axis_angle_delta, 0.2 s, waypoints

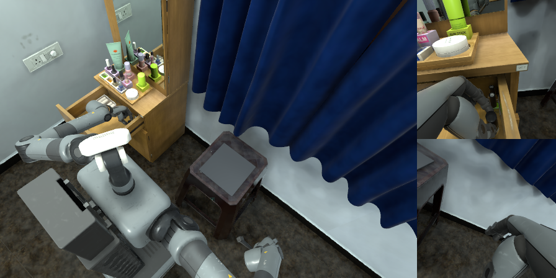R 339 -469 132, 0 0 -100, 97 -25 0, 96, tips 17 -13 122, 29 106 123, 6 107 125, -18 107 121. L 360 477 62, 11 -43 -90, -92 -38 6, 5, tips 16 -31 124, 25 -61 125, 6 -44 70, -13 -40 62. Base. Camera -47 -330 1365, 43 28 -86, 68 -72 11

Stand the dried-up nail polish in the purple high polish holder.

right position: 0.0 0.0 0.0
left position: -0.7 2.3 2.8; rotation: -0.01 -0.02 1.00 1.8; gripper: 0.0; thumb: 0.2 -0.8 -0.2; index: -0.1 0.7 -0.2; middle: 0.0 0.0 -0.2; ring: 0.0 0.0 -0.2
base: 0.0 0.0 0.0
